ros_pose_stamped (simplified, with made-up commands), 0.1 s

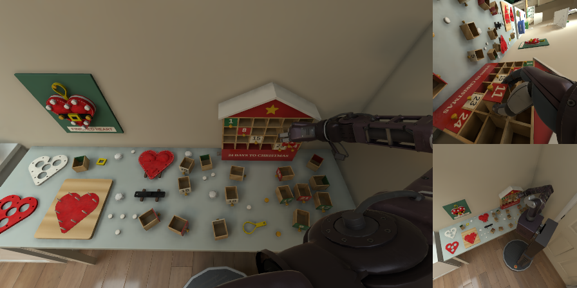R 401 -465 994, 53 -24 -81, 43 90 1, 41, tips 13 14 105, 20 68 105, 6 67 105, -9 36 47, -18 35 43. Base. Head -26 52. Camera 118 -37 1521, 56 -27 -78, -44 -90 0
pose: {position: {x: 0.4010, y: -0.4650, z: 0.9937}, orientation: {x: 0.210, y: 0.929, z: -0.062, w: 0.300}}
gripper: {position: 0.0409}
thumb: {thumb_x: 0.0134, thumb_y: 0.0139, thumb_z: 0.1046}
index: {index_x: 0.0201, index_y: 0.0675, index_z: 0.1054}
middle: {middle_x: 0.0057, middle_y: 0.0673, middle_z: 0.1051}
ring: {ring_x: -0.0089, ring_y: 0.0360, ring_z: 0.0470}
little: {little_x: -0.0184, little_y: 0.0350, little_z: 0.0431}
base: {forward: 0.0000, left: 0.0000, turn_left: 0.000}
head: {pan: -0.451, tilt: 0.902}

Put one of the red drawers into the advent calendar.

pose: {position: {x: 0.4056, y: -0.4676, z: 0.9936}, orientation: {x: 0.210, y: 0.929, z: -0.062, w: 0.300}}
gripper: {position: 0.0261}
thumb: {thumb_x: 0.0149, thumb_y: 0.0329, thumb_z: 0.1006}
index: {index_x: 0.0188, index_y: 0.0591, index_z: 0.1045}
middle: {middle_x: 0.0054, middle_y: 0.0585, middle_z: 0.1032}
ring: {ring_x: -0.0091, ring_y: 0.0362, ring_z: 0.0469}
little: {little_x: -0.0181, little_y: 0.0351, little_z: 0.0432}
base: {forward: 0.0001, left: 0.0001, turn_left: 0.000}
head: {pan: -0.449, tilt: 0.901}
